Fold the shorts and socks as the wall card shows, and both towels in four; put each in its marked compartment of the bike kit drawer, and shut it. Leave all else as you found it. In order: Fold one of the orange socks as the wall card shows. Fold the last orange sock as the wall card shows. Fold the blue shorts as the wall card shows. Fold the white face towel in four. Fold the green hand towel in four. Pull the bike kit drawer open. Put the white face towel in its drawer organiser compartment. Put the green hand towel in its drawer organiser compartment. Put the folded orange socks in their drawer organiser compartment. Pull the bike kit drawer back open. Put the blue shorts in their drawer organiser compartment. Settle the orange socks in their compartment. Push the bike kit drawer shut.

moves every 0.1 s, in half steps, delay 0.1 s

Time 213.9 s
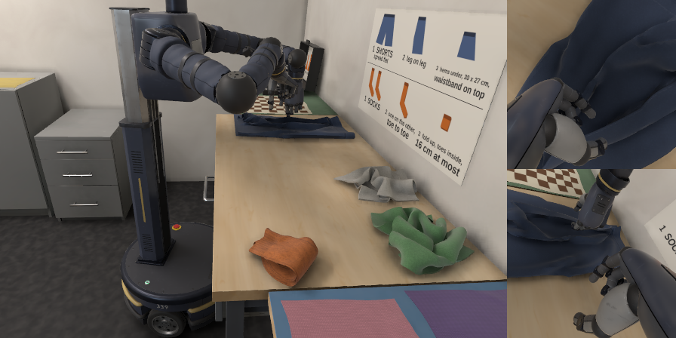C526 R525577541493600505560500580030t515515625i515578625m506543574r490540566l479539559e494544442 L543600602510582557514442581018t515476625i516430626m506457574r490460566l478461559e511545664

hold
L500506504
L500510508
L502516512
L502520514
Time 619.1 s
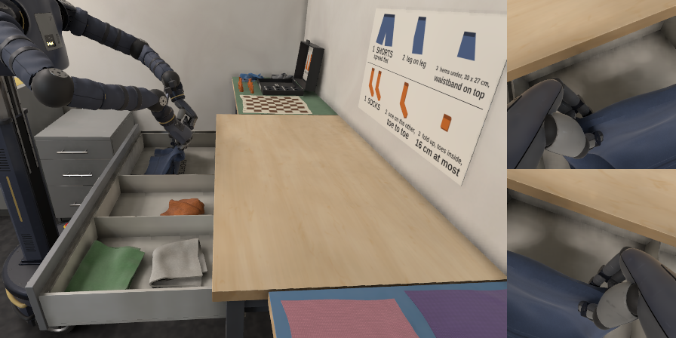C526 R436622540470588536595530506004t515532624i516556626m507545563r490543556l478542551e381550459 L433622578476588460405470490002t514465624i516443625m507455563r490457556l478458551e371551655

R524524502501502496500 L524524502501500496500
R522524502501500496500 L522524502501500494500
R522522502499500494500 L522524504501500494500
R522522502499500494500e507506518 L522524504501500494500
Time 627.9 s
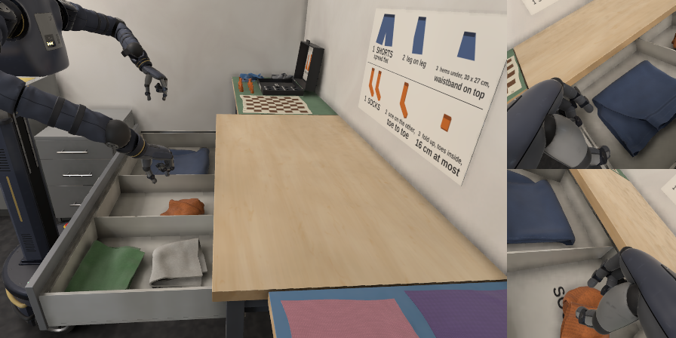C526 R435622479507599513563485576018t515524625i515570626m506543574r490541566l479539559e354537430 L401592603502595468402509519034t515487624i515420625m507456574r490459566l479461559e334532691

R512524490494492497500
R507512495496496497500
hold
R500498500500500500500
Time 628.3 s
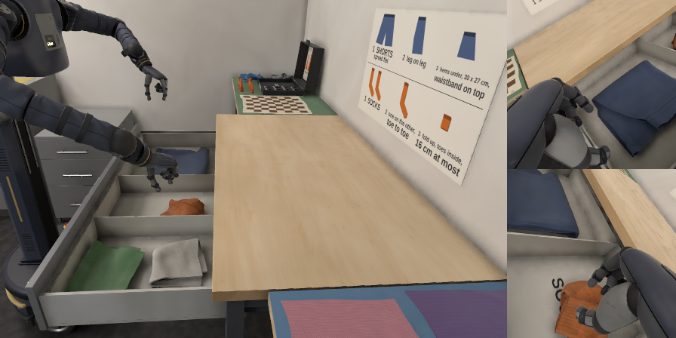C526 R438626478509599511559486580018t515524625i515570626m506543574r490541566l479539559e356542433 L401592603502595468402509519034t515487624i515420625m507456574r490459566l479461559e334533691

hold
R500500500
R504508501502498498500
R507514503502496498500
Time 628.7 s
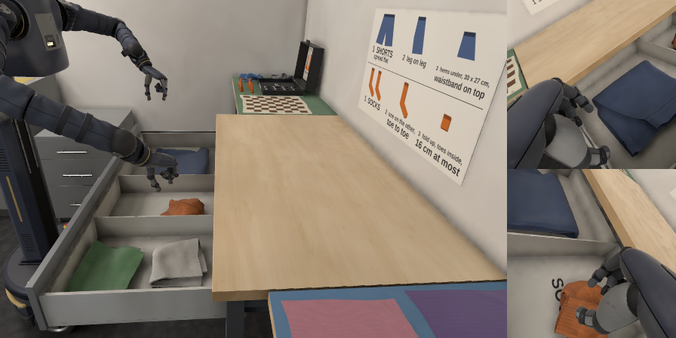C526 R438626478509599511559486580018t515524625i515570626m506543574r490541566l479539559e356542433 L401592603502595468402509519034t515487624i515420625m507456574r490459566l479461559e334533691

R511522504502494498500
R515528505505494497500
R513532505505494497500
R509532504505494497500
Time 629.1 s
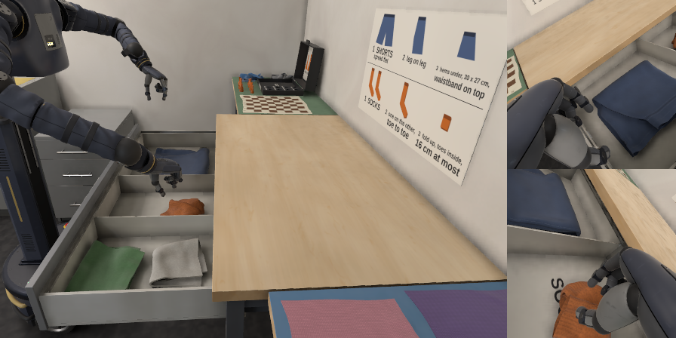C526 R441631479510598515555482582018t515524625i515570626m506543574r490541566l479539559e359547436 L401592603502595468402509519034t515487624i515420625m507456574r490459566l479461559e334533691

R507532503505494497500
R506534503503494496500
R503532505
R501528504500500500500
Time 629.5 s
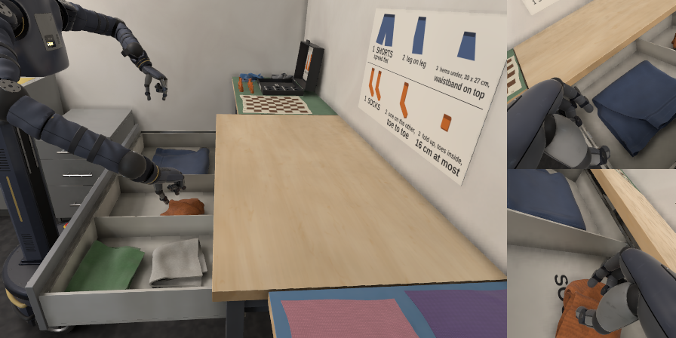C526 R442639480511598518551479584018t515524625i515570626m506543574r490541566l479539559e361554442 L401592603502595468402509519034t515487624i515420625m507456574r490459566l479461559e334533691

R502520500
R500514500
R500508500
hold
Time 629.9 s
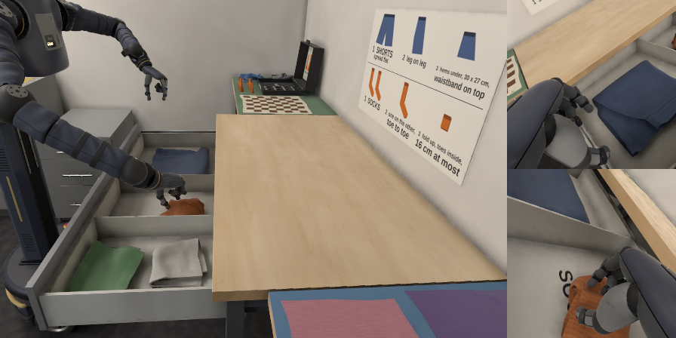C526 R443643480511598518551479583018t515524625i515570626m506543574r490541566l479539559e362558445 L401592603502595468402509519034t515487624i515420625m507456574r490459566l479461559e334533691

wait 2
Rt500506500i500493500
hold
Rt500506500i501493500
Rt500505500i501492500
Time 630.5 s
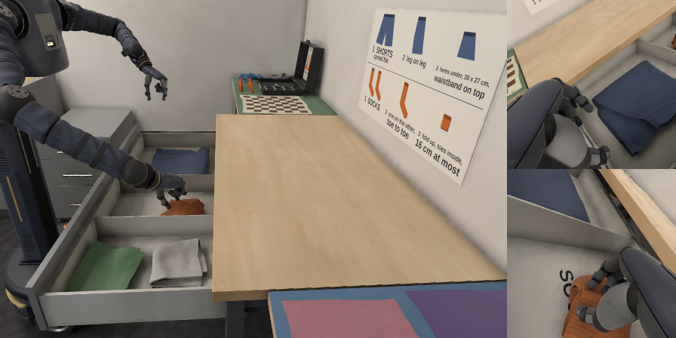C526 R443643480511598518551479583012t515528625i515565626m506543574r490541566l479539559e362558445 L401592603502595468402509519034t515487624i515420625m507456574r490459566l479461559e334533691

Rt500505500i501493500
Rt500505500i501493500
Rt500505499i501492499
Rt500506500i501493499
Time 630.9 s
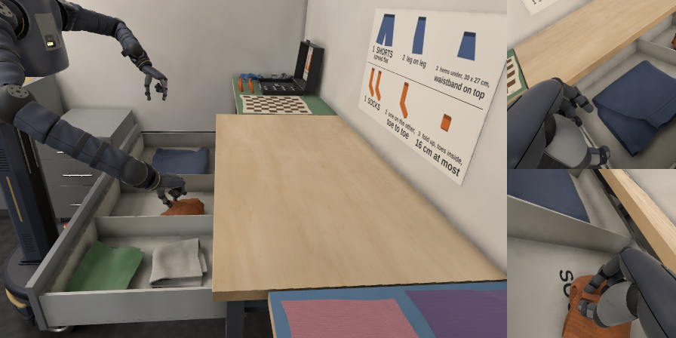C526 R443643480511598518551479583002t515534625i516557626m506543574r490541566l479539559e362558445 L401592603502595468402509519034t515487624i515420625m507456574r490459566l479461559e334533691

Ri501494499
Rt500504500i501495499
Rt500507499
Rt500508499i500494498
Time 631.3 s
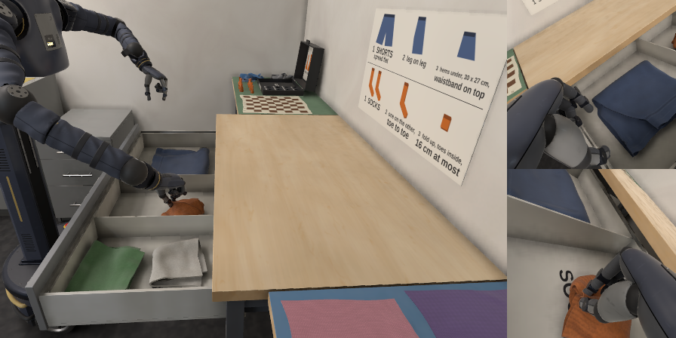C526 R443643480511598518551479583000t515537625i517552626m506543574r490541566l479539559e362558445 L401592603502595468402509519034t515487624i515420625m507456574r490459566l479461559e334533691

Rt500506498i500496498
Rt501510497i501490497m500500498r500500499l500500499
Rt502515494i503484494m500500497r500500497l501500497
Rt502516494i503483494m500500497
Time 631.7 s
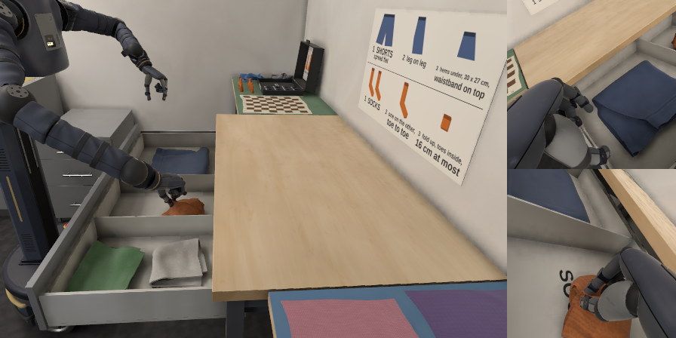C526 R443643480511598518551479583000t515539625i516553626m506543573r490541565l478540559e362558445 L401592603502595468402509519034t515487624i515420625m507456574r490459566l479461559e334533691

Rm500500497r500500497
Rm500500497r500500497l500500498
Rm500500497l500500498
Rm500500497r500500497l500500498
Rm500500497r500500497l500501498
R500496502m500500497l500501498
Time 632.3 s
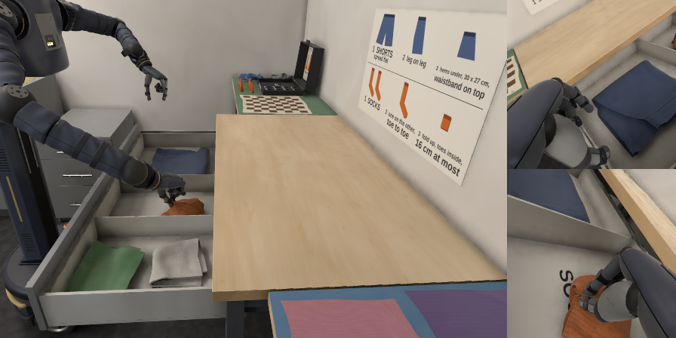C526 R443643480511598518551479583000t515538625i517551626m506544568r490540560l479540555e362558445 L401592603502595468402509519034t515487624i515420625m507456574r490459566l479461559e334533691

R501490504m500500497r500501497l500501498
R503486505l500501498
R503484505m500501498
R503484505r499501499l500501499
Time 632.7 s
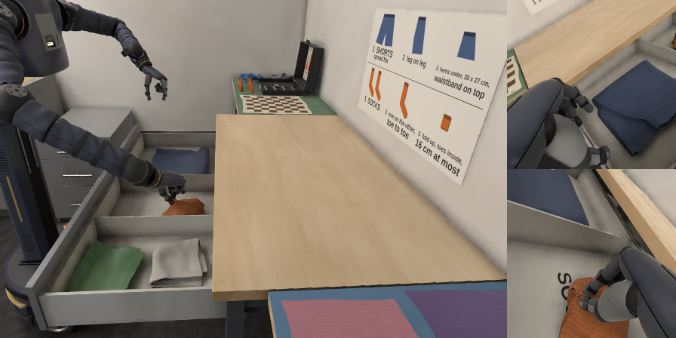C526 R443641481511598518551479584000t515538625i517551626m506544564r490541557l478541552e362557444 L401592603502595468402509519034t515487624i515420625m507456574r490459566l479461559e334533691

R504484503m500501499
R504488503r499502499
R502494502
hold
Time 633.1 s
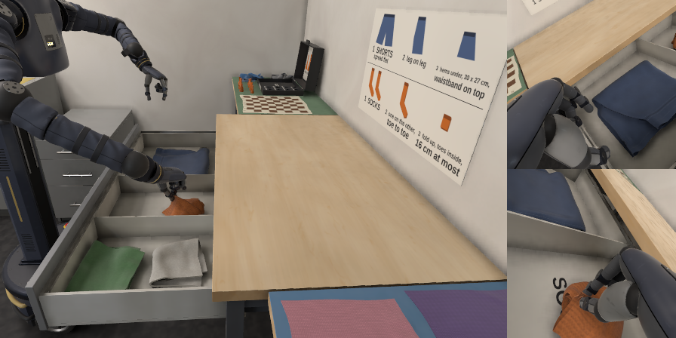C526 R444638481511598518551479583000t515538625i517551626m506545563r490543556l478542551e362555443 L401592603502595468402509519034t515487624i515420625m507456574r490459566l479461559e334533691

hold
hold
R502498502500504500500e502492498
R503494507502508498500
R506492511505512497500
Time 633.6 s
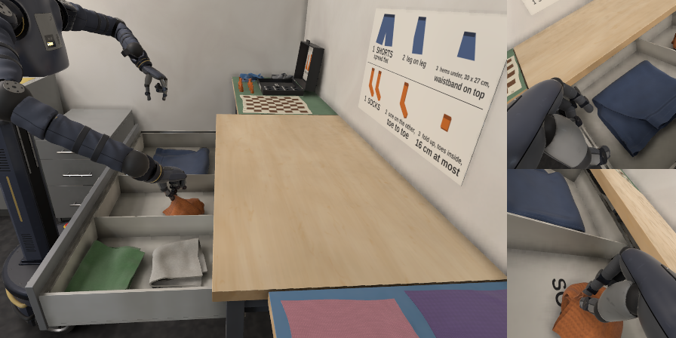C526 R444637482512598518553479582000t515538625i517551626m506545563r489543556l478542551e362554443 L401592603502595468402509519034t515487624i515420625m507456574r490459566l479461559e334532691

R506494511505516497500
R508492512505518497500
R508494512505518497500
R508498514505516495500
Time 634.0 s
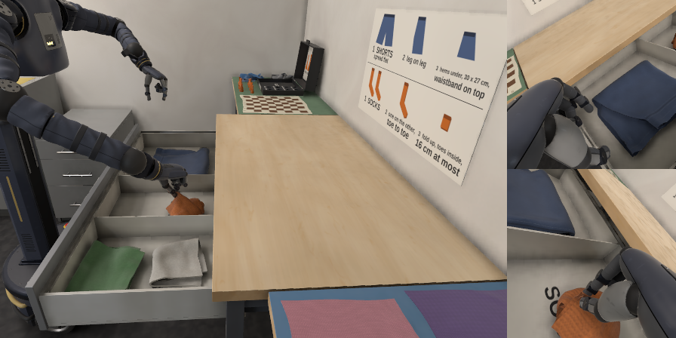C526 R446636484516597519560475576000t515538625i517551626m506545563r489543556l478542551e360554442 L401592603502595468402509519034t515487624i515420625m507456574r490459566l479461559e334532691

R510500512505516495500
R510500512505518495500
R510502510505518495500
R510502510505516493500
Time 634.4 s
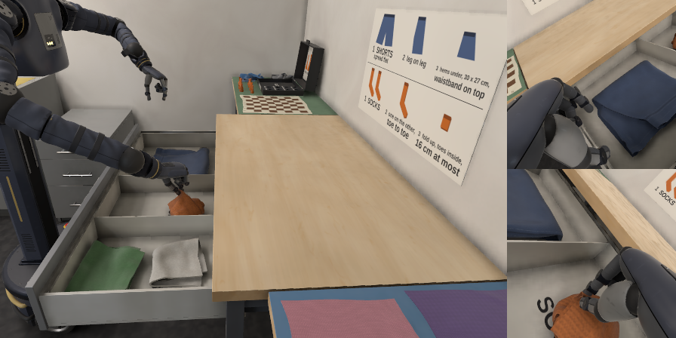C526 R448636487521596521569470566000t515538625i517551626m506545563r489543556l478542551e358556441 L401592603502595468402509519034t515487624i515420625m507456574r490459566l479461559e334532691

R510504510505516493500
R510506510503516494500
R509506508503514494500e488524510
R507506505503510496500e488524510
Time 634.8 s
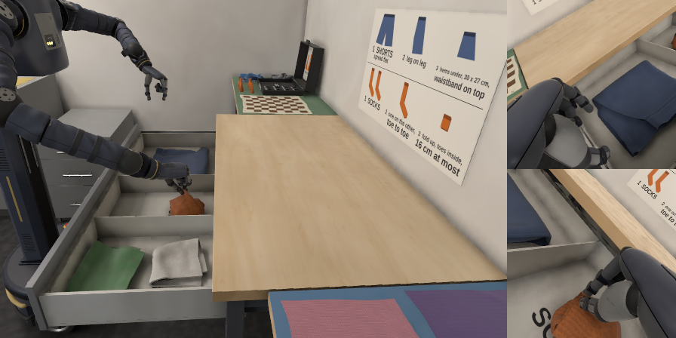C526 R451637489528594521575465557000t515538625i517551626m506545563r489543556l478542551e356559443 L401592603502595468402509519034t515487624i515420625m507456574r490459566l479461559e334532691

R506506503503508496500
hold
hold
hold
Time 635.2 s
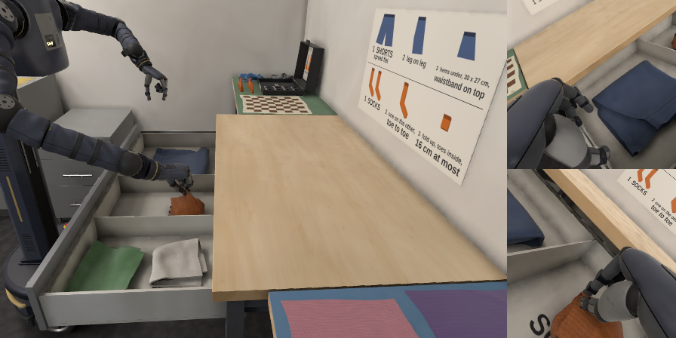C526 R452638490532593521577462551000t515538625i517551626m506545563r489543556l478542551e354563444 L401592603502595468402509519034t515487624i515420625m507456574r490459566l479461559e334532691

hold
hold
R500500502
hold
R500500502
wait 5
Rt501514495i501488495m500500501r500500501l500500501
Rt501505497i500498498m500499505r500500503l501498502
Rt501495499i499510500m500500506r500498507l501499504
Rt501492499i499512500m500498508r500498508l501498504
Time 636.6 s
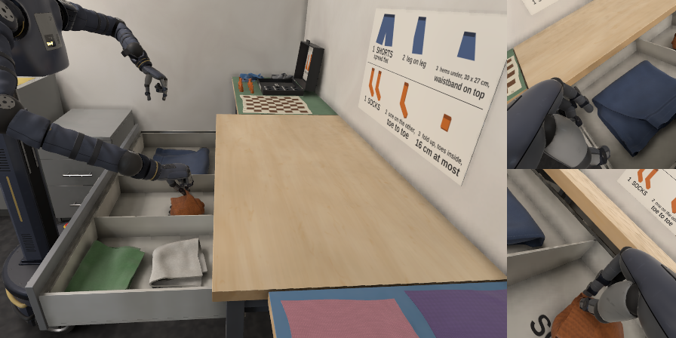C526 R452638490532593521577462551000t514536625i517550625m506544565r490543557l478542552e354563444 L401592603502595468402509519034t515487624i515420625m507456574r490459566l479461559e334532691

Rt500492500i498516499m500500507l500499503
Ri499509500m500500502r500499503
Rt500498500m500500502r500500502l500500502
Rm500500501
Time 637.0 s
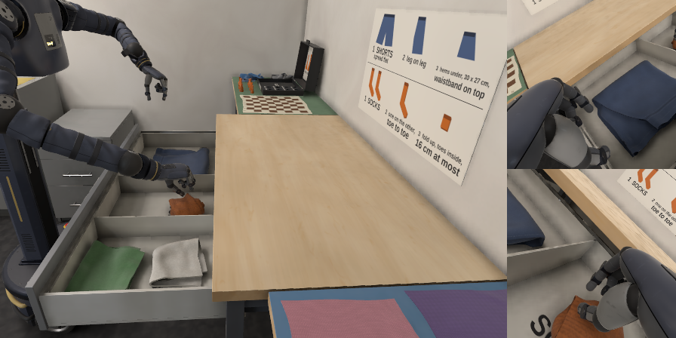C526 R452638490532593521577462551011t515529624i515565625m506544573r490541565l478540556e354563444 L401592603502595468402509519034t515487624i515420625m507456574r490459566l479461559e334532691

Ri500499500r500500501
Rl501500502
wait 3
Re495510505
Re488518508
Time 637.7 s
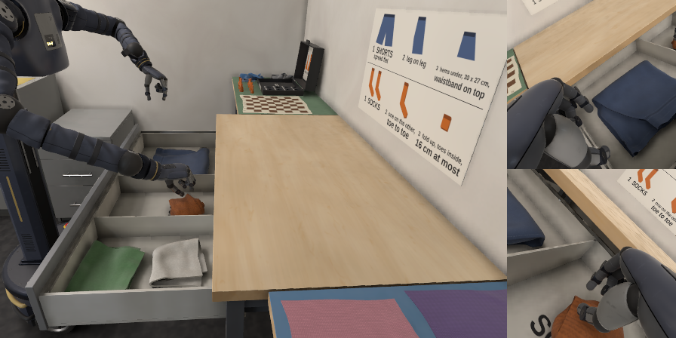C526 R452638490532593521577462551011t515529624i515565625m506544574r490540566l479540559e354563444 L401592603502595468402509519034t515487624i515420625m507456574r490459566l479461559e334532691

Re486522510
Re486524512
R500500502e485526515
Re485528517
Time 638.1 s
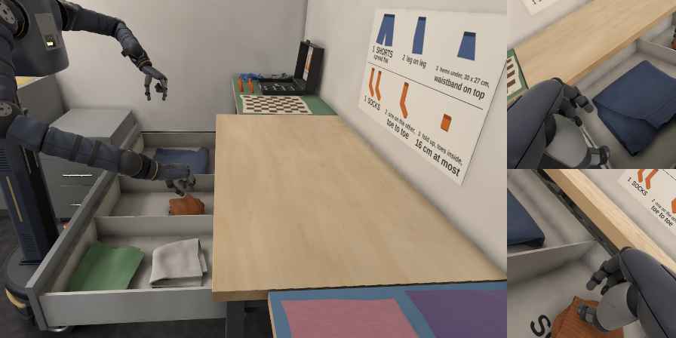C526 R452638490532593521577462551011t515528624i515565625m506544574r490540566l479540559e351568446 L401592603502595468402509519034t515487624i515420625m507456574r490459566l479461559e334532691

Re484530521
R500496498e485522517
R498486498e492504500
R496474499e495486483 L500500500
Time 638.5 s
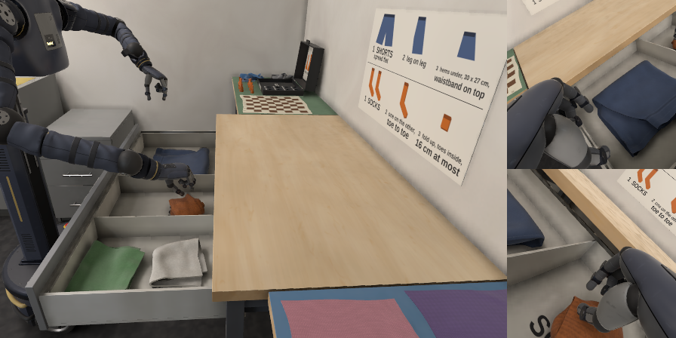C526 R452637490532593521577462551011t515528624i515565625m506544574r490540566l479540559e348573450 L401592603502595468402509519034t515487624i515420625m507456574r490459566l479461559e334532691

R492462499e496474469
R490456500500500502500e497466463
R488458500499504504500e499460463
R484462497499506504500e494462466
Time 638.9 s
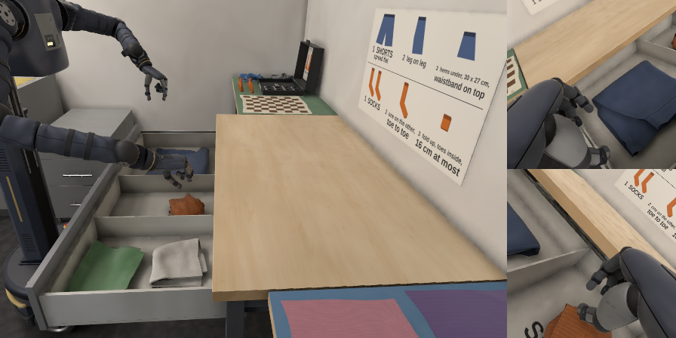C526 R450629490531593520578463551011t515528624i515565625m506544574r490540566l479540559e346568445 L401592603502595468402509520034t515487624i515420625m507456574r490459566l479461559e334532691

R483464495497508506500e489472472
R481466492497510507500
R480468486497510507500
R477468481497510507500
